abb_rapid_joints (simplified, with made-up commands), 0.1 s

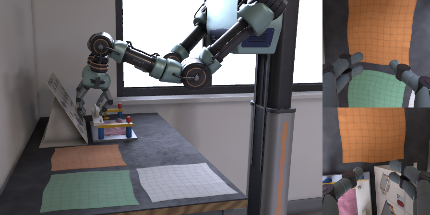R joints 39 -13 73 1 -102 5, 631 -87 186, 14 21 -97, 99 2 15, 43, tips 0 -31 146, 12 30 147, -12 29 147. L joints 37 -13 75 -1 -103 7, 626 95 187, 15 -20 -97, -99 -2 -15, 44, tips 0 31 146, 12 -29 147, -12 -30 146. Torso joints 801. Base. Camera 642 1258 426, -21 -96 -19, -98 21 1
T_ROB_R: MoveAbsJ [38.8,-12.7,72.7,1.2,-102.4,5.2], v10, fine, tool0;
T_ROB_R: g_MoveTo 43.3;
T_ROB_R: Set_thumb [0.0,-30.8,145.6];
T_ROB_R: Set_index [11.5,29.8,146.9];
T_ROB_R: Set_middle [-11.5,29.3,146.9];
T_ROB_L: MoveAbsJ [37.5,-13.5,75.0,-0.6,-102.8,7.4], v10, fine, tool0;
T_ROB_L: g_MoveTo 43.5;
T_ROB_L: Set_thumb [0.0,30.9,145.5];
T_ROB_L: Set_index [11.5,-29.4,146.6];
T_ROB_L: Set_middle [-11.5,-30.0,146.1];
Set_torso [801.3];
Set_base [0.0,0.0,0.0];

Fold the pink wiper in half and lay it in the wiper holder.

T_ROB_R: MoveAbsJ [38.7,-12.6,72.9,1.2,-102.5,5.2], v300, fine, tool0;
T_ROB_R: g_MoveTo 43.8;
T_ROB_R: Set_thumb [0.0,-31.2,145.6];
T_ROB_R: Set_index [11.5,30.0,147.0];
T_ROB_R: Set_middle [-11.5,29.6,147.0];
T_ROB_L: MoveAbsJ [37.5,-13.6,75.2,-0.7,-102.8,7.4], v300, fine, tool0;
T_ROB_L: g_MoveTo 43.6;
T_ROB_L: Set_thumb [0.0,30.8,145.2];
T_ROB_L: Set_index [11.5,-29.7,146.4];
T_ROB_L: Set_middle [-11.5,-30.4,146.2];
Set_base [-21.9,-34.8,0.0];
